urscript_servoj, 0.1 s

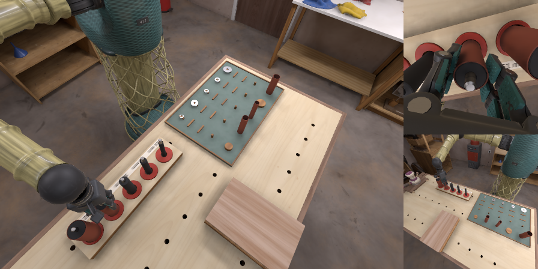R joints 111 61 55 86 -78 -75 -144, 787 -527 1019, 0 0 -100, -26 -97 0, 40. Torso joints 739. Base. Camera 1072 -383 1697, -37 35 -86, 63 78 4
servoj([1.9445, 1.0583, 0.9594, 1.5085, -1.3664, -1.3035, -2.5113])
rq_move(165)
set_torso([0.739])
set_base([0.000, 0.000, 0.0000])

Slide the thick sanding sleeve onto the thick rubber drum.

servoj([1.9447, 1.0611, 0.9589, 1.5103, -1.3668, -1.3031, -2.5122])
rq_move(131)
set_base([0.000, 0.000, -0.0003])
